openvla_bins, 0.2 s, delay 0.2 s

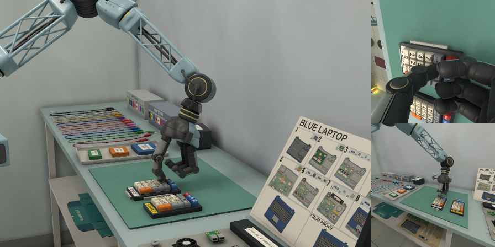R -66 151 1530, -40 92 6, 84 34 42, 0, tips 0 -2 175, 30 14 132, 0 14 132, -30 14 133. Camera 561, -1 -97 -24

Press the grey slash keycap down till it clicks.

127 119 132 128 128 128 0 128 129 129 128 128 128 128 128 128 128 128 128
